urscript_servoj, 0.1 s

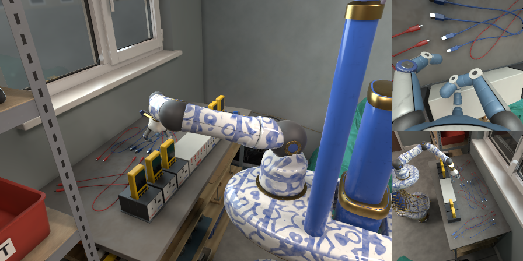R joints -30 74 -73 85 76 50 71, 666 -165 869, 31 -30 -90, -57 -82 8, 55, tips 0 -40 141, -18 -10 95, -39 23 146. Torso joints 527. Base. Camera -46 748 1501, 43 -77 -47, -88 -47 -4
servoj([-0.5225, 1.3000, -1.2772, 1.4880, 1.3300, 0.8662, 1.2413])
rq_move(157)
set_thumb([0.000, -0.040, 0.141])
set_index([-0.018, -0.010, 0.095])
set_middle([-0.039, 0.023, 0.146])
set_torso([0.527])
set_base([0.000, 0.000, 0.0000])

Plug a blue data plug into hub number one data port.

servoj([-0.5001, 1.4697, -1.3667, 1.2427, 1.2183, 0.9503, 1.7912])
set_middle([-0.039, 0.022, 0.146])
set_base([0.000, 0.000, -0.0001])
